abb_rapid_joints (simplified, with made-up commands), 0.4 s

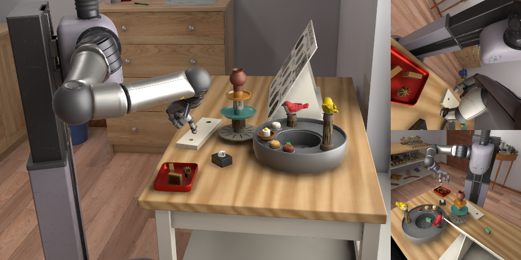R joints 107 107 68 132 -54 -79 -119, 276 -217 130, 32 29 -90, -66 75 1, 27, tips 13 12 105, 12 66 105, 5 37 62, -9 33 55. Torso joints 758. Base. Camera 111 -1516 672, 13 91 -39, 99 -16 -5
MoveAbsJ [107.0,107.4,67.6,132.0,-54.0,-79.3,-118.7], v10, fine, tool0;
g_MoveTo 26.8;
Set_thumb [12.8,11.9,104.5];
Set_index [12.1,65.8,105.4];
Set_middle [5.3,36.7,62.2];
Set_ring [-8.6,33.4,55.2];
Set_torso [758.1];
Set_base [0.0,0.0,0.0];

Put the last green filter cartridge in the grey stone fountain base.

MoveAbsJ [114.0,93.8,75.5,139.0,-54.2,-62.6,-82.4], v300, fine, tool0;
Set_thumb [12.1,11.8,104.5];
Set_index [12.1,65.9,105.5];
Set_middle [5.4,36.7,62.4];
Set_ring [-8.7,33.4,55.3];
Set_base [-0.2,0.0,0.0];
